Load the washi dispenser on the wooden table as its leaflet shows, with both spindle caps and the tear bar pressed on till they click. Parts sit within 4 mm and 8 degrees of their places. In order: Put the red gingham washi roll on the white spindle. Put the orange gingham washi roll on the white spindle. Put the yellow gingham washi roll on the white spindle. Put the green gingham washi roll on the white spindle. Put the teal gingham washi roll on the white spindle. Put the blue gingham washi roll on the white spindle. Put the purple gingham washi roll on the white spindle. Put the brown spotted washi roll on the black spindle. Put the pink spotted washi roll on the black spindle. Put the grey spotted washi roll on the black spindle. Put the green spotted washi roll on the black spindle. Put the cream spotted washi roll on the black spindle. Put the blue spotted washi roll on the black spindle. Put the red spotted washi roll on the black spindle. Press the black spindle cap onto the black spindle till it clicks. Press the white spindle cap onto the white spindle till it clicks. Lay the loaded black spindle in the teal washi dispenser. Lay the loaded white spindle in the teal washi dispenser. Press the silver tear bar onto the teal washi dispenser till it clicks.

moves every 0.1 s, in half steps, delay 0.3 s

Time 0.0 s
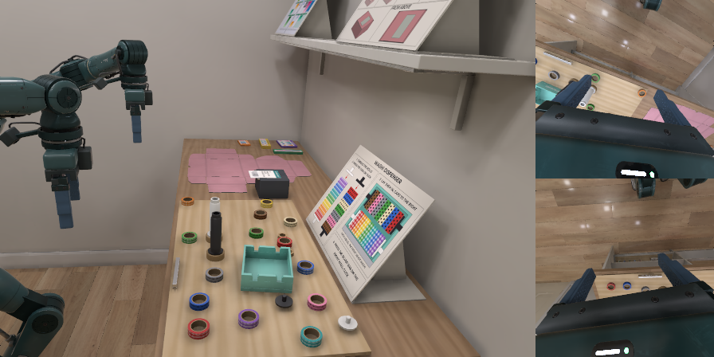C521 R413586416501600500468500595110e367529357 L415575511500600500468500595110e359542556

hold
L487500510e488492514
L467500523e469478535
L441500544e445468559
L418500560e428480580
L405500570e420500586
L402500573e415512583
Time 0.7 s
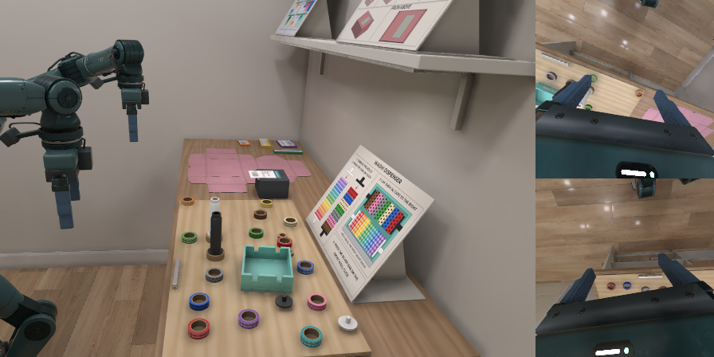C521 R413586416501600500468500595110e367529357 L408576516500600500468500595110e352538563

L400500574e410516576
L400498574
L400500574
L400500574
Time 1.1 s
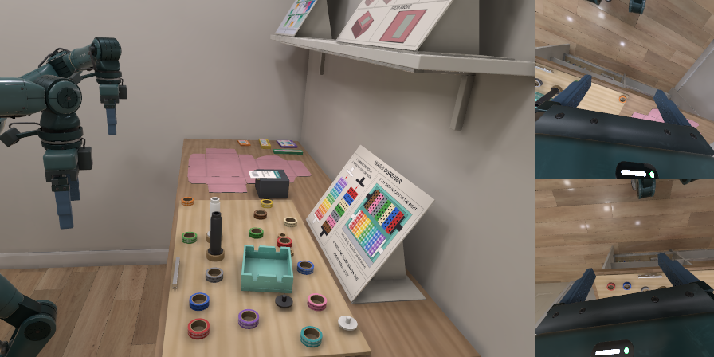C521 R413586416501600500468500595110e367529357 L387576531500600500468501595110e334540581

L400500574
L399500575e389536534
L402500573501500502500e389536524
L408500568
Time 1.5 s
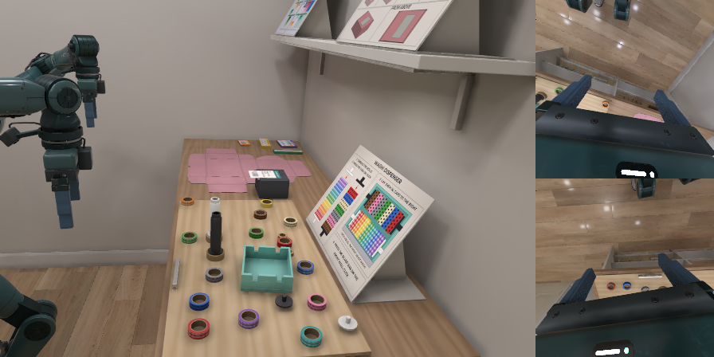C521 R413586416501600500468500595110e367529357 L366576547500600499468501595110e312547593

L427500556e415532506
L450498540e435512498
L472498522e459502497
hold
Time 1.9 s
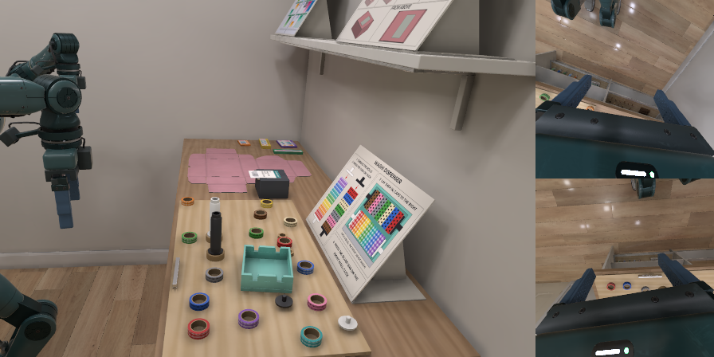C521 R413586417501600500468500595110e367529357 L347576561500600499468501595110e289555597

L498500501
hold
hold
B503502499
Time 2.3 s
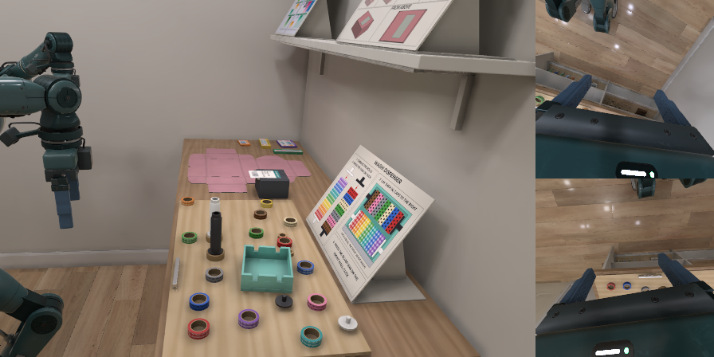C521 R413586416501600500468500595110e367529357 L343576564500600500468500595110e284555597

B511506495
B523511491
B534516487
B543520483
B550524479
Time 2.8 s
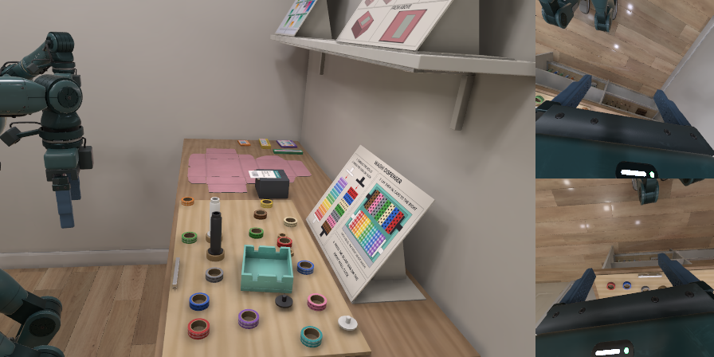C521 R414585418501600500469500595110e369529359 L346575566500600500469500595110e290555601

B555527477
B558528477
B558528477
B556526478
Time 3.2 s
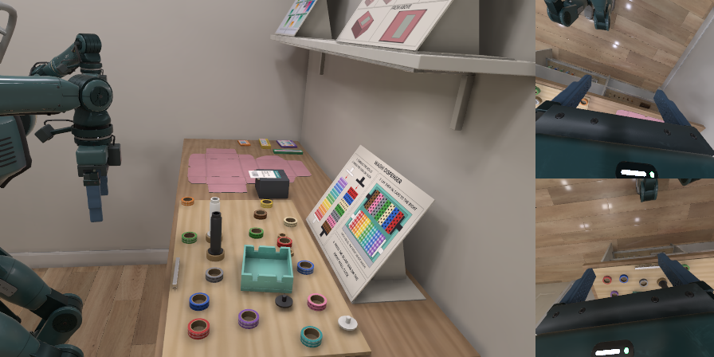C521 R427586426501600500474500597110e380529372 L368575578500600500474500597110e315555617

B551524479
B544521482
B536517485
B525512489
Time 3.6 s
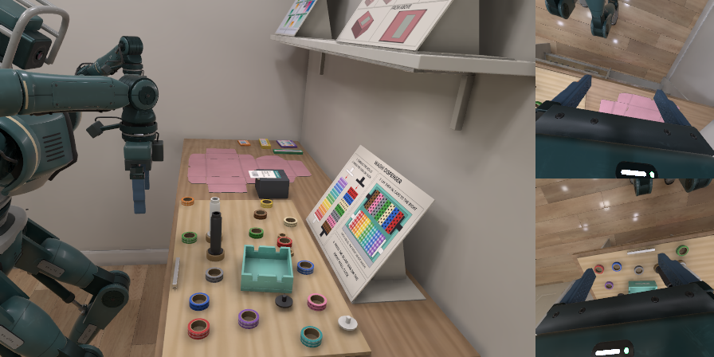C521 R445586437501600500481500598110e393529385 L396576593500600500480500598110e345555634

B515507494
hold
hold
hold
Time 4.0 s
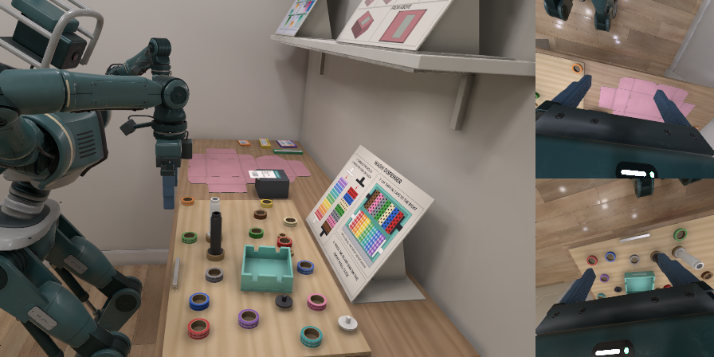C521 R455586442501600500485500599110e400529391 L413576600499600500485500599110e360555642

hold
hold
hold
hold
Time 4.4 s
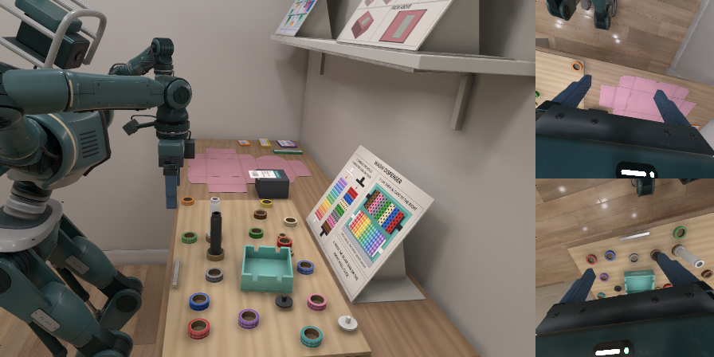C521 R455586442501600500485500599110e400529391 L412575600500600500485500599110e360555642

hold
R500500497500502500500
R502498493502504499500
R504496486503508500500
R504496479503514500500e487502493
R503498475504518499500e480502491
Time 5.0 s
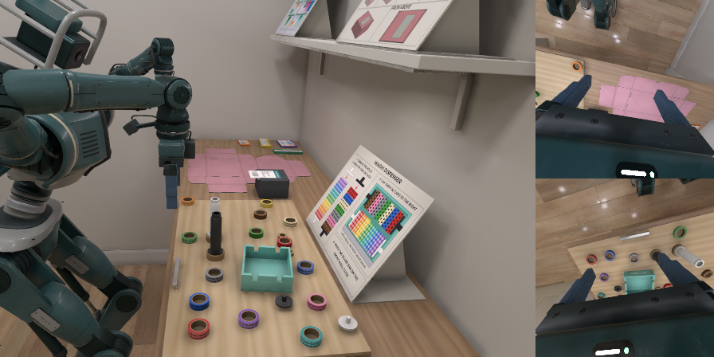C521 R455586442501600500486500599110e399530391 L413575600500600500485500599110e360555642

R504496469507520499500e477508487
R506496462508524501500e476512486
R506496459508528501500e473512486
R504498456510530500500e471518482
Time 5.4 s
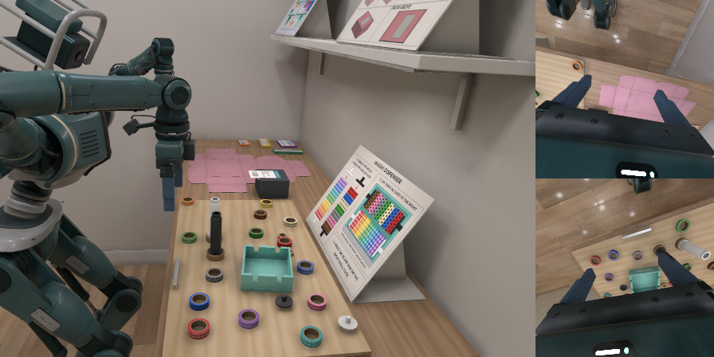C521 R456585437502600503497497600110e396531388 L413575600500600500485500599110e360555642

R503500452513532500500e469522481
R503504452515532503500e472526481
R501508450517534505500e472530481
R501512450517536505500e474534480
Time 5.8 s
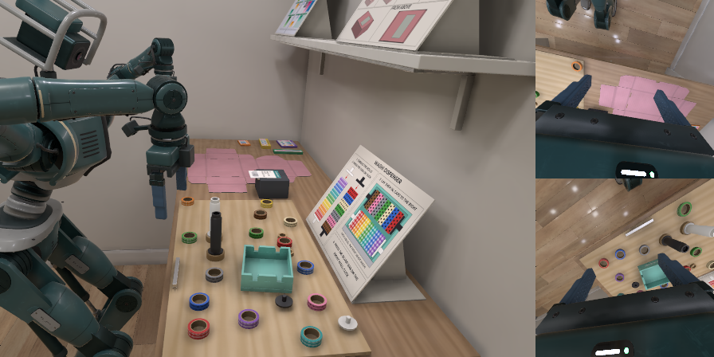C521 R457584428503599511518488598110e389535385 L413575600500600500485500599110e360555642

R501516453519536505500e477540480
R502522458521534507500e481542482
R501526463522534508500e485546484
R502530468522532511500e489546486
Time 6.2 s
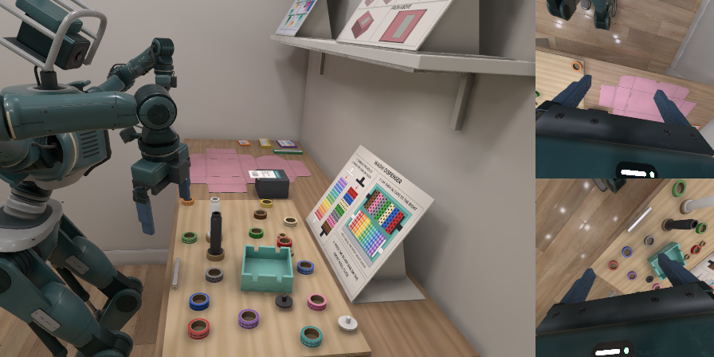C521 R457586417505597524543477587110e384543380 L413575600500600500485500599110e360555642

R504534473523530513500e498546488
R508538481524528514500e503546490
R510538490522526515500e509548493
R513538494521524517500e516546495
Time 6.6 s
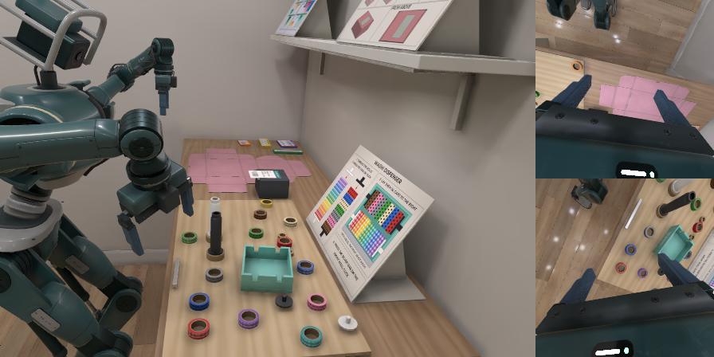C521 R458592409506592539564467569110e381553377 L413575600500600500485500599110e360555642

R516538500519520518500e520542497
R518538506516518518500e526540497
R522536511514516517500e530532502
R522530515512514518500e532526505
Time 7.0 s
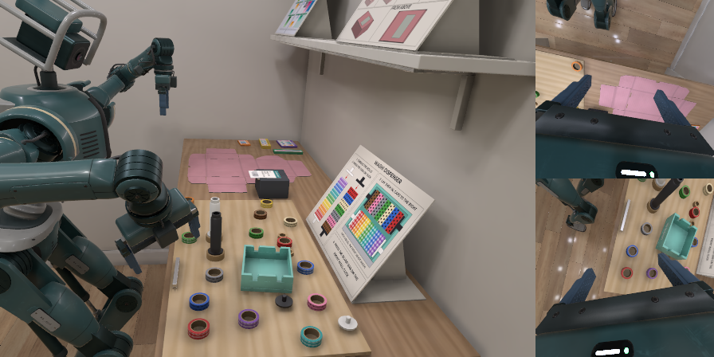C521 R460600407504584554580465549110e384563376 L413575600500600500485500599110e360555642

R522528515509512518500
R522524515508512517500
R525518516505510516500e535508508 Le499500498
R524514514501510514500e536498510 Le499498498
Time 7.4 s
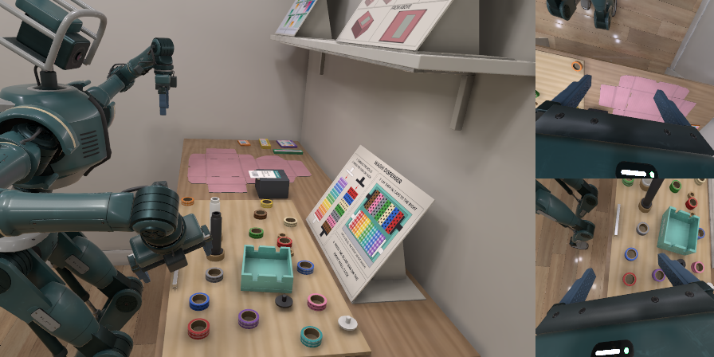C521 R465608410499578562589472536110e391569377 L413575600500600500485500599110e360555642

R526510513498510514500e536496510
R526508510497510515500e537494511 Le499498498
R523504507496508514500e533488512 Le499498498
R521498504496508511500e528488513
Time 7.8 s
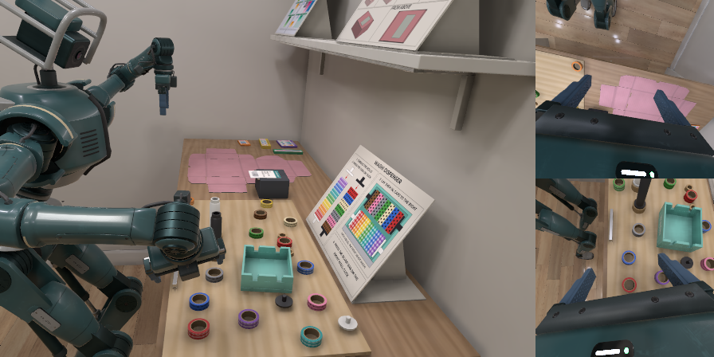C521 R470611413495576565594482528110e398570379 L413576600500600500485500599110e360555642

R517498499495508509500e522488511
R516496498493506508500e519486511
R515494496493506508500e517484509 Le500502500
R512494496494506505500e513484507
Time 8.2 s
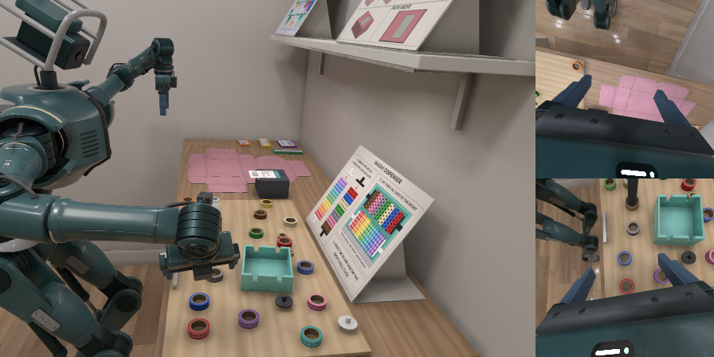C521 R475612414492577563597492522110e405568381 L413575600500600500485500599110e360554642

R511494494495506504500e509488505
R509494495495506504500e509488505
R508494497495504504500e507488505
R505494496
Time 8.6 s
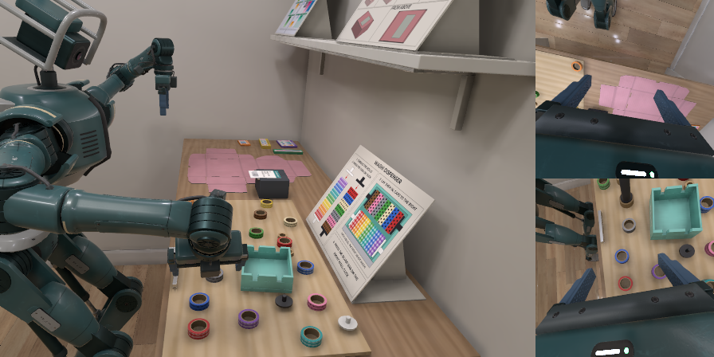C521 R478610413491579560598498518110e408565383 L413575600500600500485500599110e360554642

hold
R502500499
hold
hold
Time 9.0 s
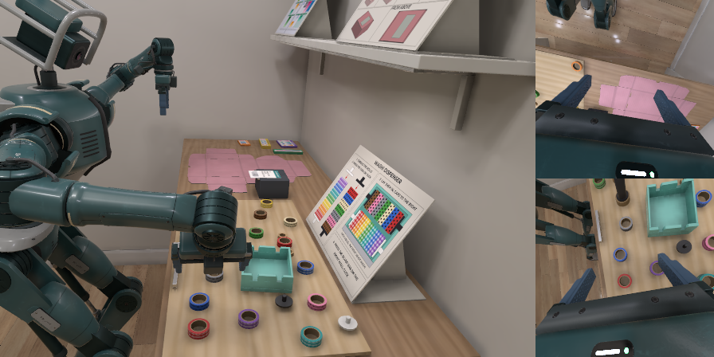C521 R479609412491581559599500516110e409563383 L413575600500600500485500599110e360554642

R500500500498502501500
R499502498498502501460
R495522494500500500460
R490546487500500500460
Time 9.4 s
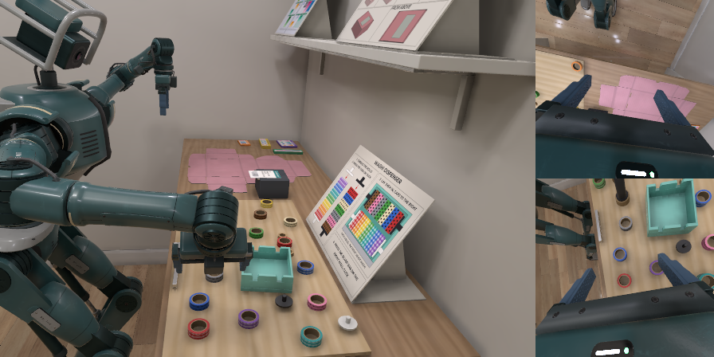C521 R479609412491581558599500516110e409563383 L413575600500600500485500599110e360554642

R484574480500500500461
R479594473499500498500
R481584477
R488558484
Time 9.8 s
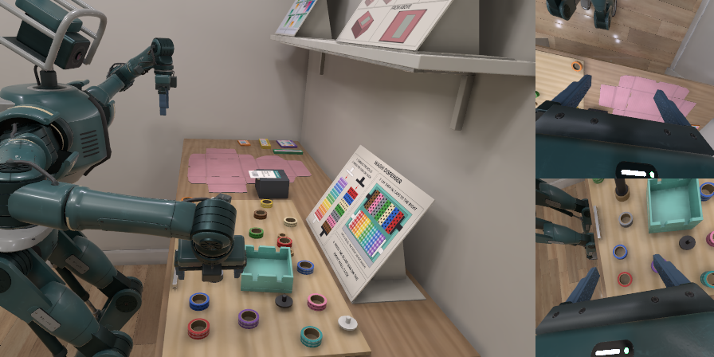C521 R478616410491581558599500515086e408565383 L413575600500600500485500599110e360554642

R494530492
hold
hold
hold
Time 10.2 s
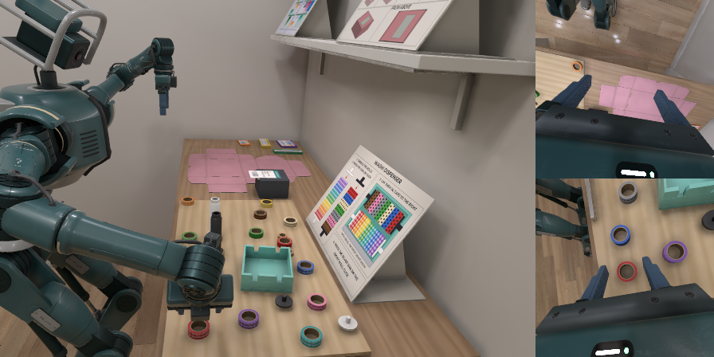C521 R475632406491581558599500515061e407568382 L413575600500600500485500599110e360554642

hold
R500516500
R500532500500500500494
R498538501
R500532500
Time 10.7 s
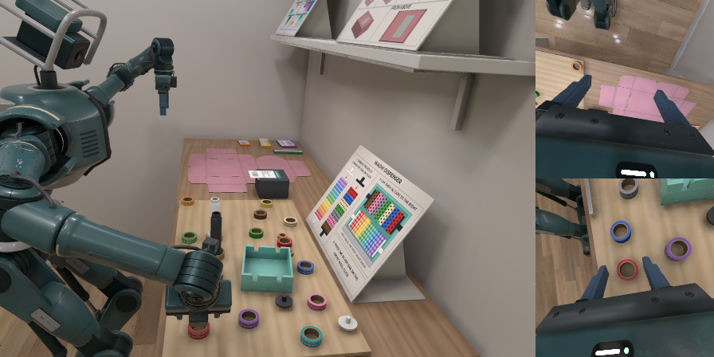C521 R475633406491581558599500515061e407569382 L413575600500600500485500599110e360554642

R500518500
R500506500
hold
R500500500500500500479
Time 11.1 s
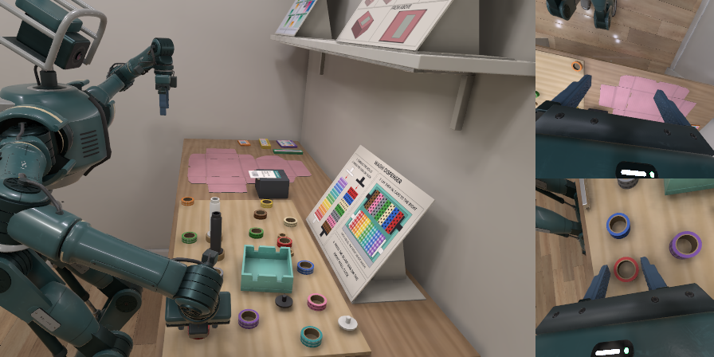C521 R475640406491581558599500515055e409570383 L413575600500600500485500599110e360554642

hold
hold
hold
hold
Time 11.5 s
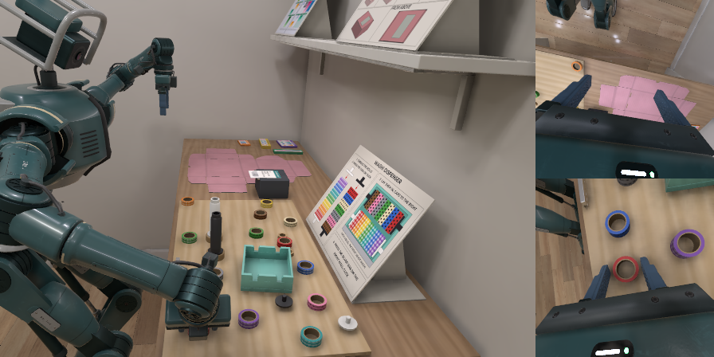C521 R475640406491581558599500515045e409570383 L413575600500600500485500599110e360554642

R500500500500500500492
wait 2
R499472506500502500500e492486496 Le502500499
R501446517500506500500
R501432553500520500500
R498432588500534500500
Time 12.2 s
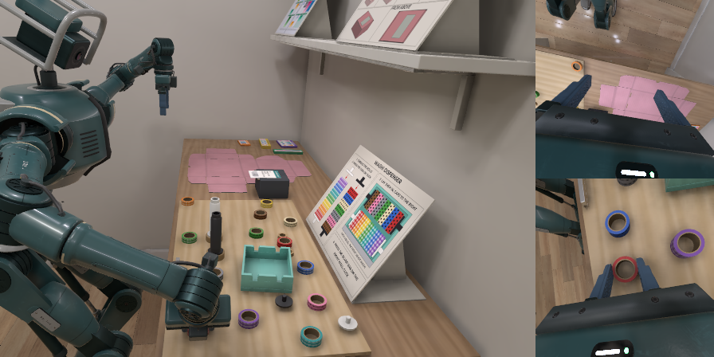C521 R474640406491581558599500515041e408569383 L413575600500600500485500599110e360554642

R499434611500544500500
R498440616501550502500
R499444618503554500500
R500446615503556500500
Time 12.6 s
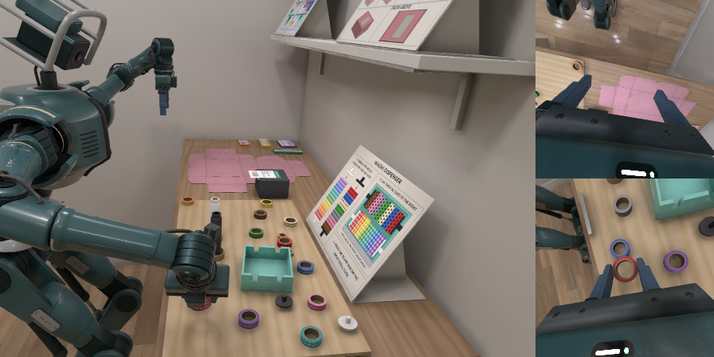C521 R475625420502582558600500497041e399568379 L413575600500600500485500599110e360554642

R499448611501556502500
R498450607501554502500
R498450604500552500500e552466520
R497452602500552500500e569448532
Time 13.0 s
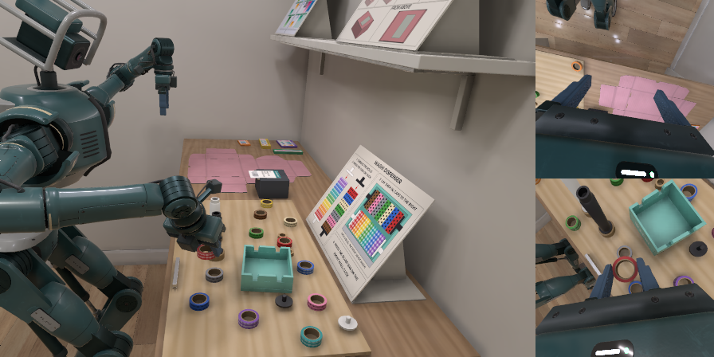C521 R475613445525581552590500457041e397567378 L413575600500600500485500599110e360554642

R498456604501552502500
R496462608501550502500
R496484611500544500500
R495512606500538500500
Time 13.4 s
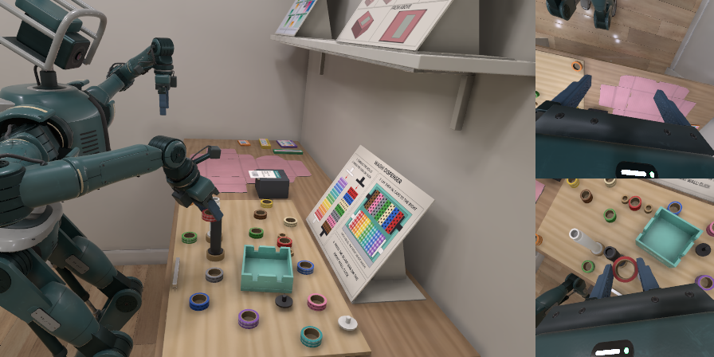C521 R474603468543581539567499426041e412557385 L413576600500600500485500599110e360554642

R495530583501524502500e576470593
R496532557503510500500e546488561
R497524528
R497512510
